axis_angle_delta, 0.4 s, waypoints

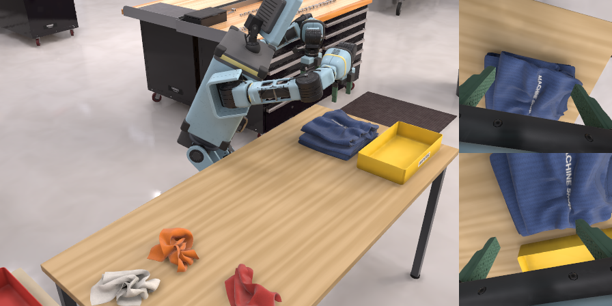R 520 -45 266, -1 0 -100, 52 85 -1, 110. L 371 116 273, 0 1 -100, 52 86 1, 110. Base. Camera 423 -2072 1138, -18 84 -51, 98 19 -2

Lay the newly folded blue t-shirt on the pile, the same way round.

right position: 1.5 -1.9 -3.3; rotation: -0.73 0.64 0.26 0.1; gripper: 6.6
left position: 0.6 -3.3 -3.3; rotation: -0.50 0.86 0.09 0.1; gripper: 6.3
base: 0.0 0.0 0.0
